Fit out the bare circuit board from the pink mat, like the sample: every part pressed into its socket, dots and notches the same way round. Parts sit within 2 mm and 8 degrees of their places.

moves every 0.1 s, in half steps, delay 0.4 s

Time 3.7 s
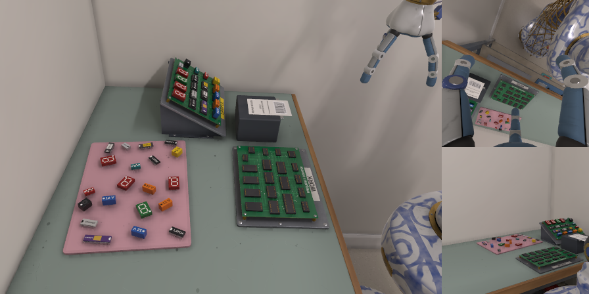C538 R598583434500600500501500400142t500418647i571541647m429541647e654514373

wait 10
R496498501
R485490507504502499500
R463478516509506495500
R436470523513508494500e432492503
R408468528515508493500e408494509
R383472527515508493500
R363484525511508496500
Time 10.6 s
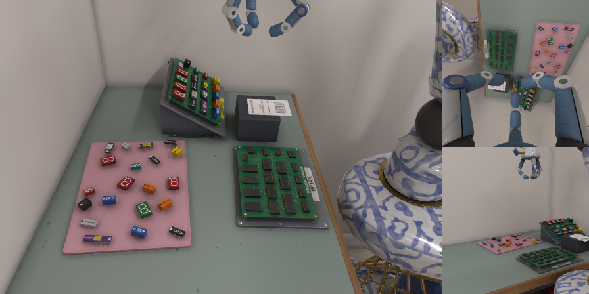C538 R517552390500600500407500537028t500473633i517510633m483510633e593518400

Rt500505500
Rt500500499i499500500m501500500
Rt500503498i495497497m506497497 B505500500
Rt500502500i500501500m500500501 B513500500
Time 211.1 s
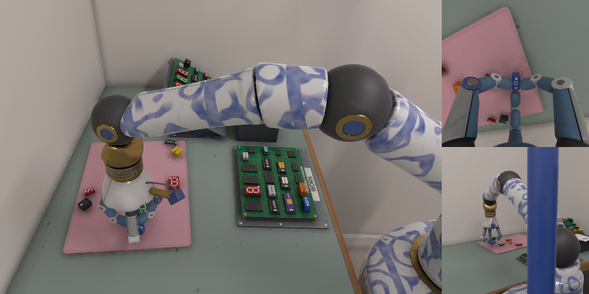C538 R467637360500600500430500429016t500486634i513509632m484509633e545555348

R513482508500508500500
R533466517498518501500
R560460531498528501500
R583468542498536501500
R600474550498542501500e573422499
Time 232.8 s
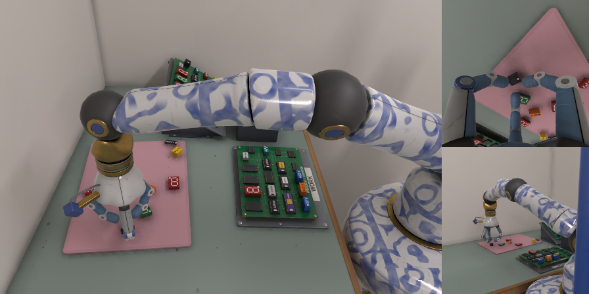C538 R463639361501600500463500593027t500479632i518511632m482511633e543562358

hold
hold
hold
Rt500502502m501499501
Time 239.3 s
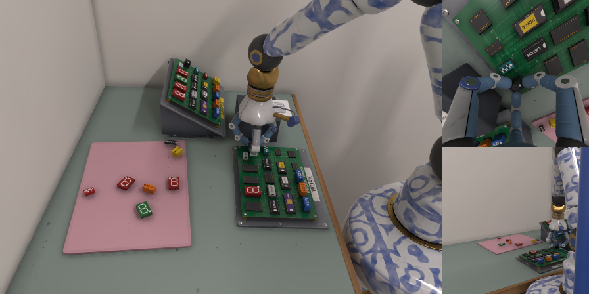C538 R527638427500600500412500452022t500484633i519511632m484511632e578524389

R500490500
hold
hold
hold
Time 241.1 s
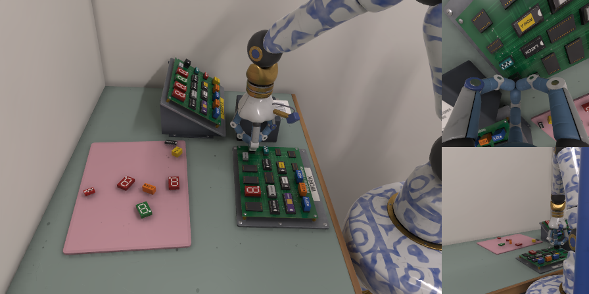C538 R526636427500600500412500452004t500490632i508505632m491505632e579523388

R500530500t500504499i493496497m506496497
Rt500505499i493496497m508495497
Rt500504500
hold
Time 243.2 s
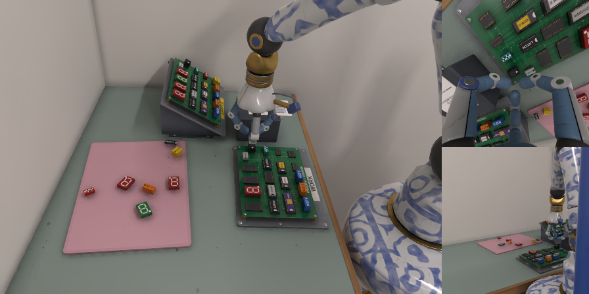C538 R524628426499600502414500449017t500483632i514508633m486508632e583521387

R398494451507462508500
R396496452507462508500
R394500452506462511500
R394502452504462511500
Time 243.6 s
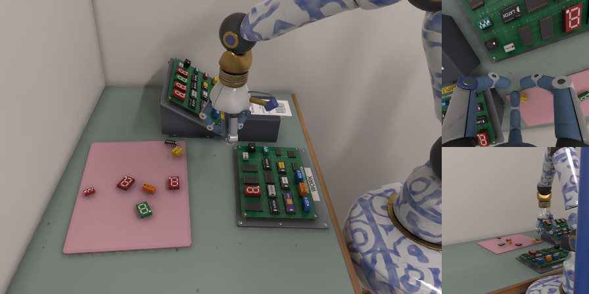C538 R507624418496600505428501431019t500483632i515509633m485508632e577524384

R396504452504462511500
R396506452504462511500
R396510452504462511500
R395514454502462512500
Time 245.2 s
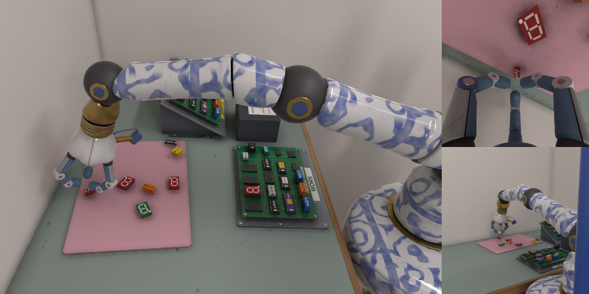C538 R436636384469595496512500401019t500483632i515509633m485508632e537573382

R497510499
R497520497
R497526497
R499524498
R500520500
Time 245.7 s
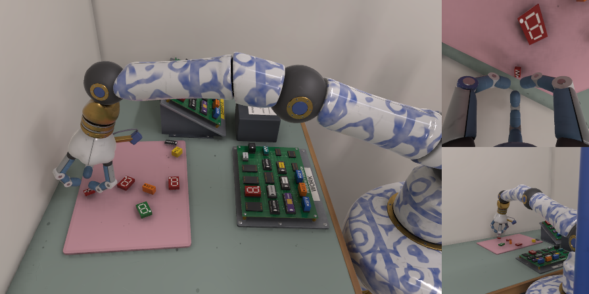C538 R436636385469595496512500401019t500483632i515509633m485508632e537573382

R500514500
R500508500
hold
hold
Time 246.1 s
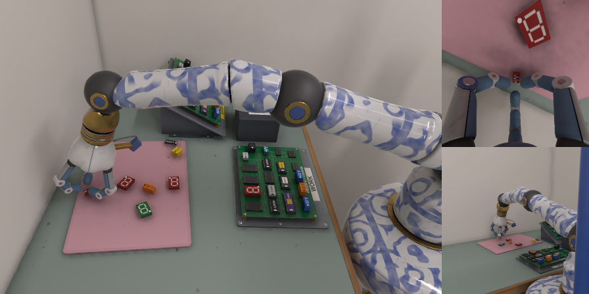C538 R436641384469595496512500401019t500483632i515509633m485508632e536575382

Rt500502501i498499500
hold
Rt500503500i497498498
Rt500503499i497498498
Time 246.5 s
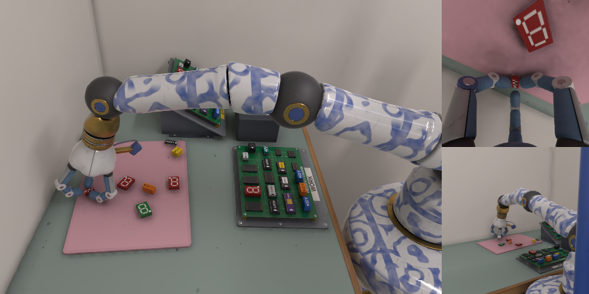C538 R436643384469595496512500401019t500483632i515509633m485508632e536576382

Rt500504499
Ri497498498
hold
hold
Rt500503498
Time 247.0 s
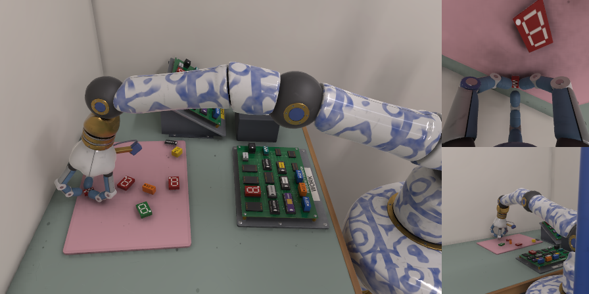C538 R436643384469595496512500401016t500485633i513508632m485508632e536576382

hold
hold
R500494500
R500488500
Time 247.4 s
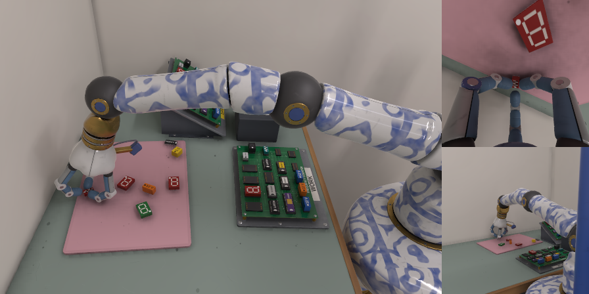C538 R436643384469595496512500401015t500486633i512509632m485508632e536576382

R500472500
R500460500
R502468499
hold
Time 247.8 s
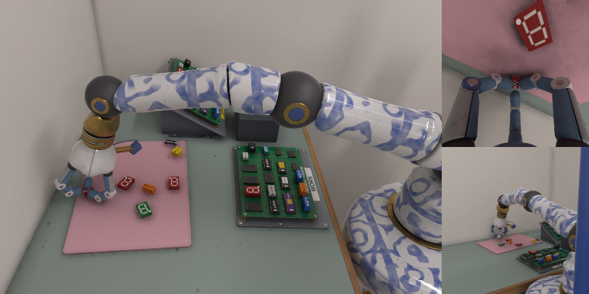C538 R436642384469595496512500401015t500486633i512509632m485508632e536575382

hold
hold
R509492508500512500500
R519484515500526500500
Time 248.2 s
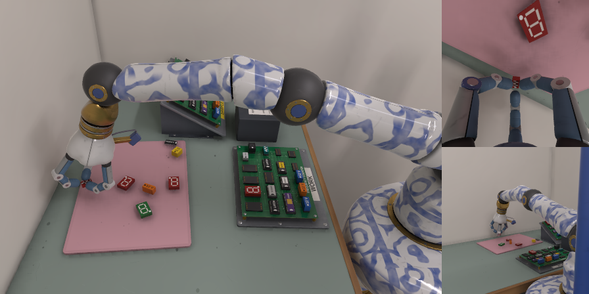C538 R436636384469595496512500401015t500486633i512509632m485508632e537574382

R533480525500538500500
R547486535500550500500
R556492543500558500500e536426474
R560496548500562500500e532442469
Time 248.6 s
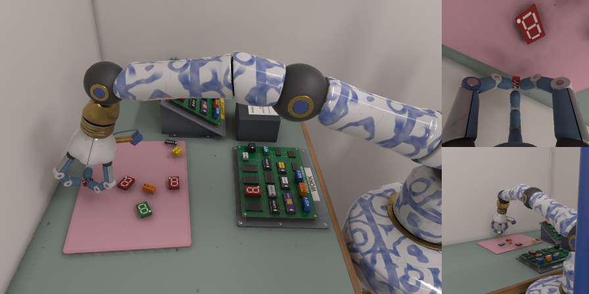C538 R437635385469595498506500400015t500486633i512509632m485508632e537572382

R560502548502562499500e527458472
R560508548502562499500
R551512542501558497500
R543516535499550498500
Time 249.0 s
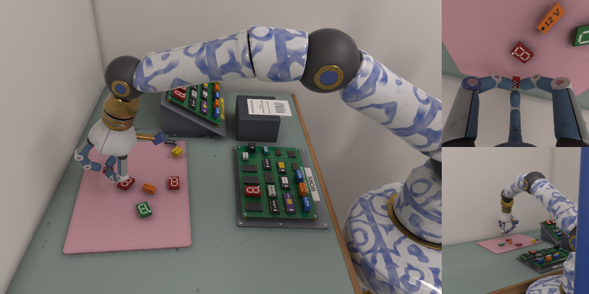C538 R447633393469595509468499405015t500486633i512509632m485508632e544556379

R529522524499538498500
R517526513502526499500
R506528506502514499500
R503526501
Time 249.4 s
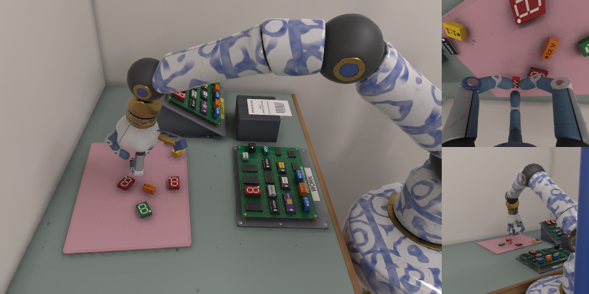C538 R459635403476595522431499428015t500486633i512509632m485508632e549548374

R500520500
R499514498
R499508498
hold
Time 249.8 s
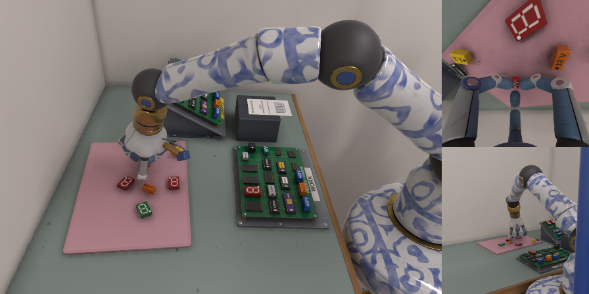C538 R462640406480595525419499441015t500486633i512509632m485508632e548550372

hold
Rt500501499i499498499
Rt500500501i500500501
Rt500499500i501500500m499501500
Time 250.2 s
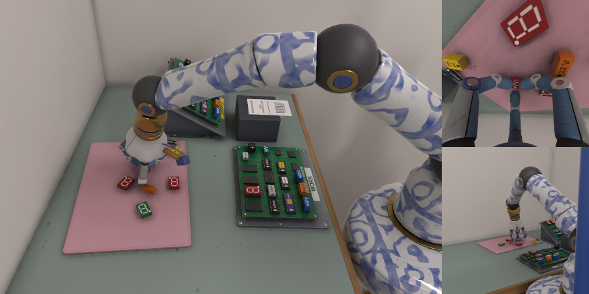C538 R462643406480595526420499441015t500486633i512509632m485508632e547551371

Rt500498500i502501500m498501500
Rt500497500i503501500m497501500
Ri502501500m499500500
Rm501499500
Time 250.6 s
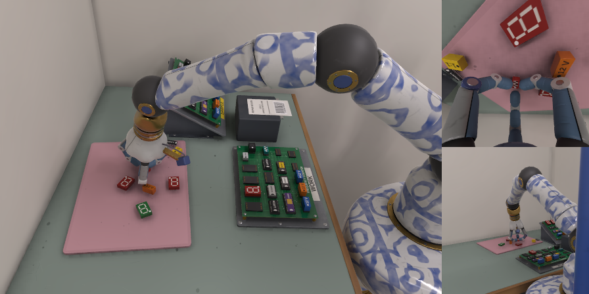C538 R462643406481595525420499440015t500486633i512509632m485508632e547551371

Rt500498500
Ri501499500m501500500
hold
R501496502
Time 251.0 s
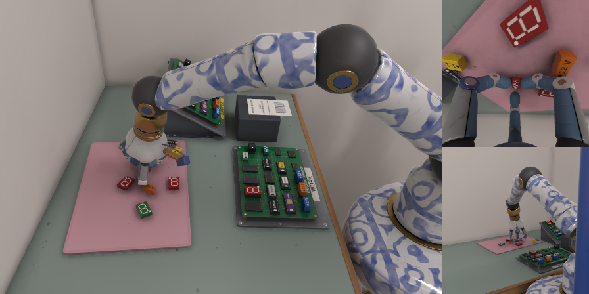C538 R462643406481595525420500440020t500483633i515510632m482509632e547551371

R501490502t500500499
R500480500
R500466500
R500466500
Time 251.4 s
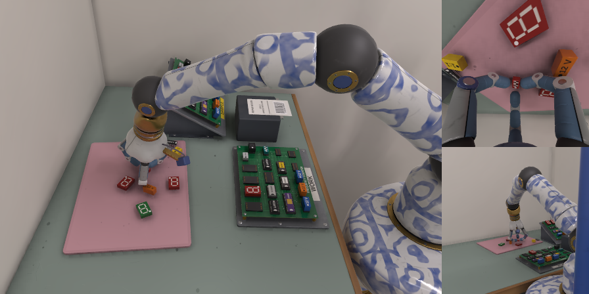C538 R462643406481595525420500440021t500482633i515509632m484509632e547551371

R500482500
R500496500
hold
hold
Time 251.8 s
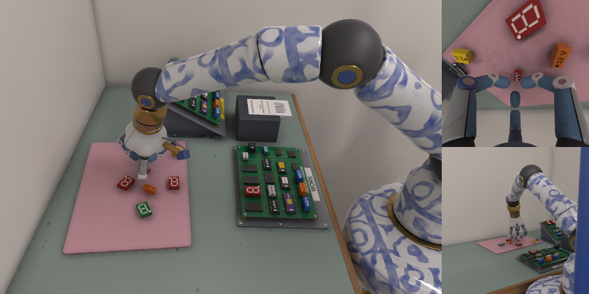C538 R462638406480595526420499440021t500482632i515509632m484509632e548549372

R498498501492508494500
R495498504481516487500
R492500509473522481500
R492500509469526481500
R496502506472524484500
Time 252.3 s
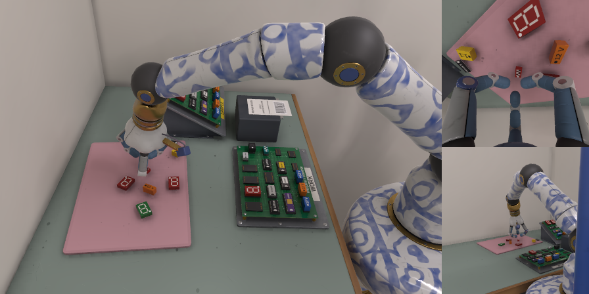C538 R462637406480595525420500440021t500482632i515509632m484509632e549549372

R497502505478518490500
R501502502488508495500
hold
hold
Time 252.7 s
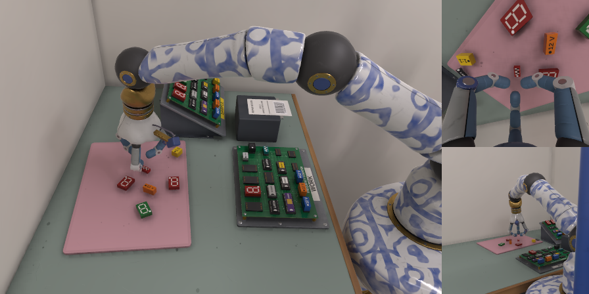C538 R461637407495599510412500453021t500482632i516509632m484509632e543559381

hold
R501500497500492500500
R503502495500482500500
R502502493500478500500
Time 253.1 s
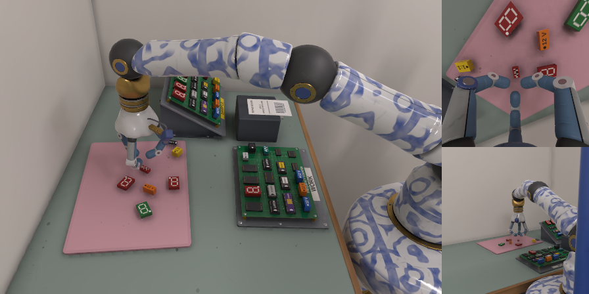C538 R461637407500600500408500460021t500482632i516509632m484509632e540566386

R503502495500478500500
R503506497
R502514499500496500500
R500520500
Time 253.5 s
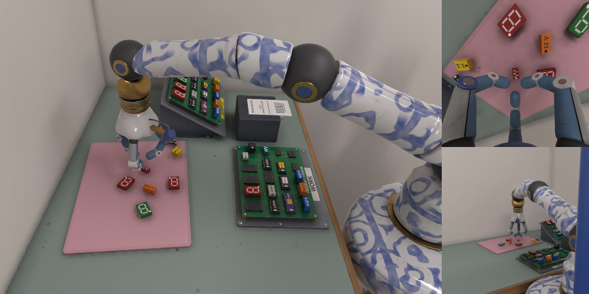C538 R462638406500600500412500453021t500482632i516509632m484509632e540565386

R500522500
R500520500
R500516500
R500508500
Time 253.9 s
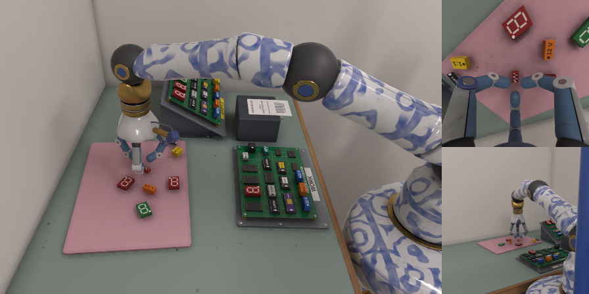C538 R462640406500600500416500446021t500482632i516509632m484509632e541564386

hold
hold
Rt500502501i499499500
hold
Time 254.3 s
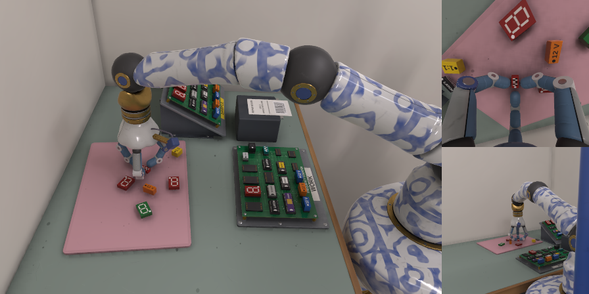C538 R462644406500600500416500446021t500482632i516509632m484509632e540566386

Rt500503500i497498498
Rt500503499
Rt500504499i497498498
Ri497498498
Rt500504499
Rt500504498
hold
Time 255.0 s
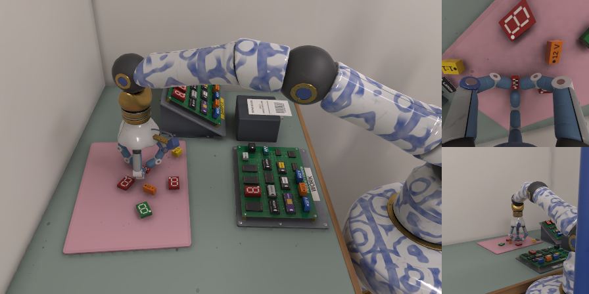C538 R462644406500600500416500446017t500485633i513508631m484509632e540566386

hold
R500494500
R500486500
R500468500
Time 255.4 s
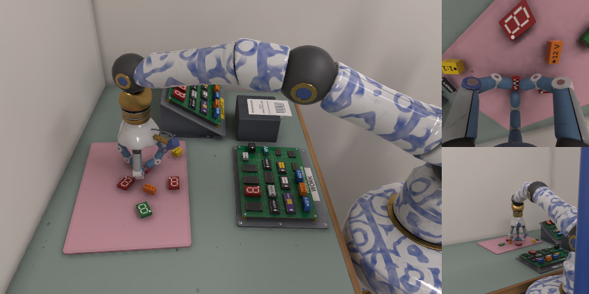C538 R462644406500600500416500446016t500486633i513509631m484509632e540566386

R500456500
R502466499
hold
hold
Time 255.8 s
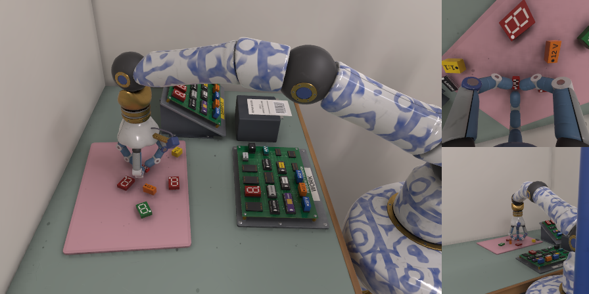C538 R462642405500600500416500446016t500486633i513509631m484509632e540565386

hold
R504488501500516500500
R511476503500536500500
R525468507500556500500
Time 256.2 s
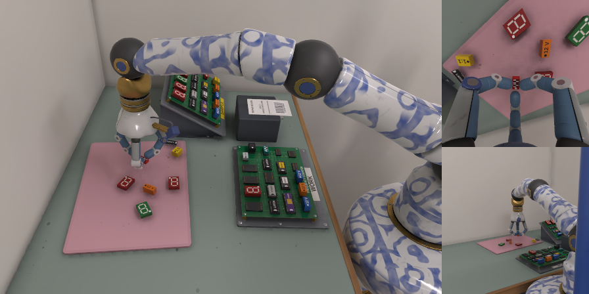C538 R462636405500600500416500446016t500486633i513509631m484509632e541563386

R539468510500570500500
R552472512500582500500
R561478512500588500500e536440469
R564480515500590500500
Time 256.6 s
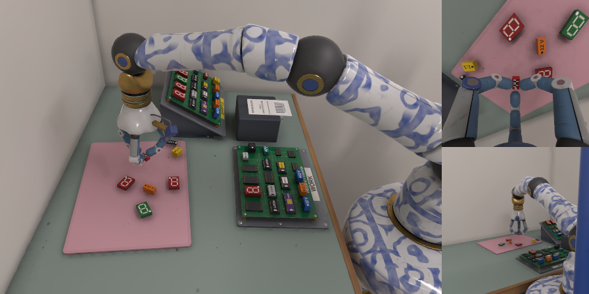C538 R464633406500600500408500462016t500486633i513509631m484509632e542561385

R564484515499590498500
R566488514501590497500
R566492514501590497500
R566492514499590498500
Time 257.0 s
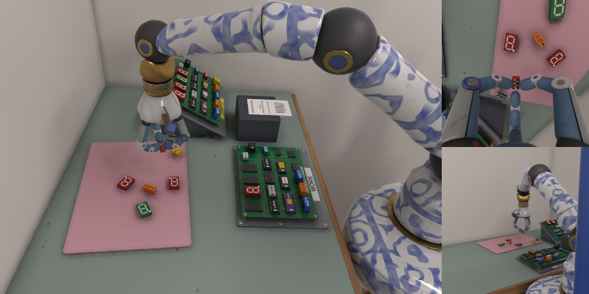C538 R475628409499600500403499522016t500486633i513509631m484509632e549549381

R566494514499592498500
R566496514501592497500
R566498514501590497500
R566500514499590498500e524482476
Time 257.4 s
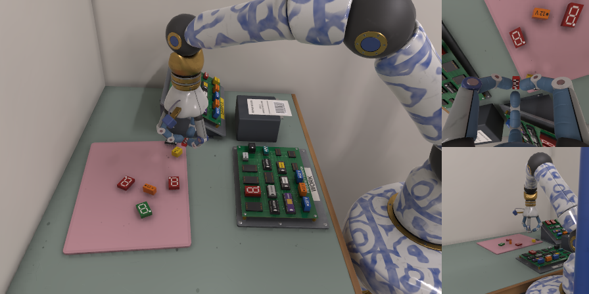C538 R489625412500600500437500578016t500487633i513509631m484509632e557539376

R566500514499590498500
R564502515501590497500
R566504516501590497500
R566504514499590498500
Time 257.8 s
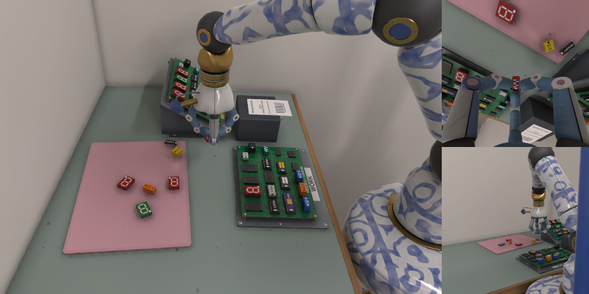C538 R503624415501600500500500600016t500487633i513509631m484509632e564532372

R566506514499590498500
R564510515499592496500
R564512515499590496500
R563514513499590498500e499504477
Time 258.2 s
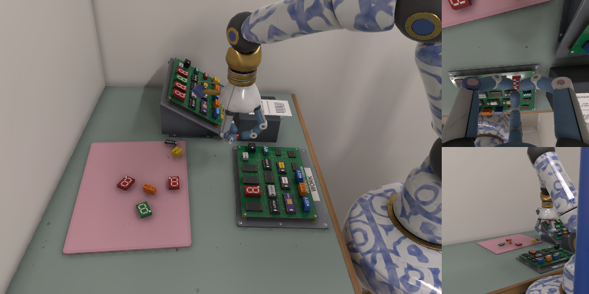C538 R517625419500600500562500578016t500487633i513509631m484509632e569529367

R561518514501590497500e495508477
R552524511501582497500e488512483
R543526509499570498500
R527524506499552498500
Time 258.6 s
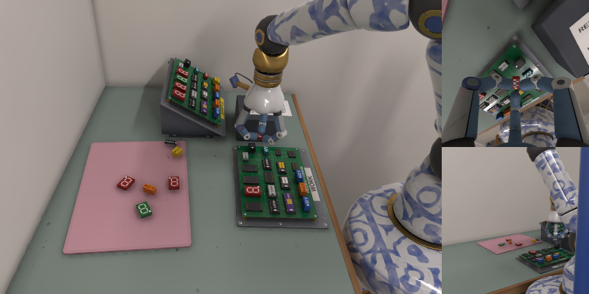C538 R531627422500600498598500522016t500487633i513509631m484509632e573527365

R514520504499536498500
R504512501499520498500
hold
hold
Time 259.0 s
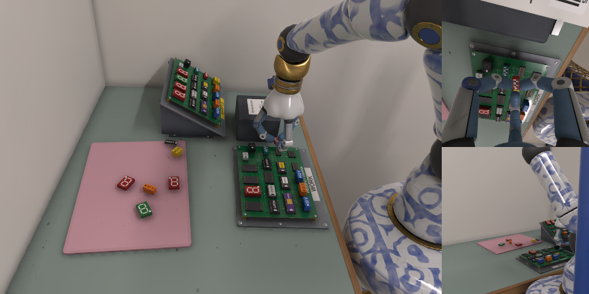C538 R541632424499600498594500466016t500487633i513509631m484509632e571529361

hold
R503506501503498501500
R505512503
R503516501503498501500
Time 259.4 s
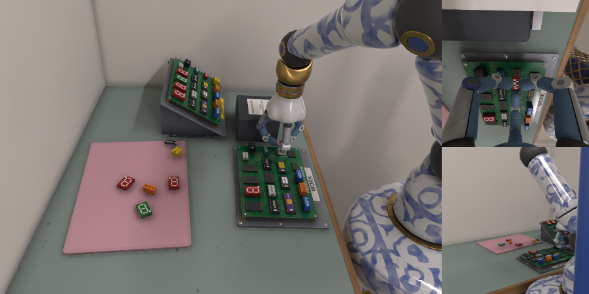C538 R543634425500600498589499454016t500487633i513509631m484509632e568531360

R500514500
R500512500
R500508500
R500506500
R500504500
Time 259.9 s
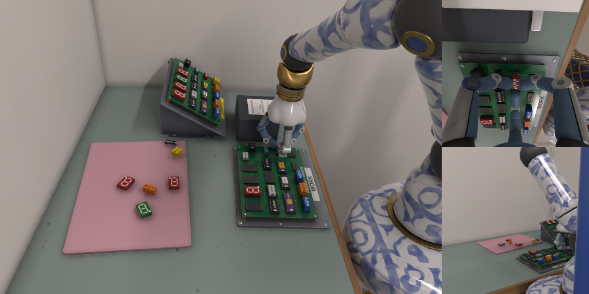C538 R543636425499600499589501455016t500487633i513509631m484509632e568531361

hold
hold
R500500500
hold
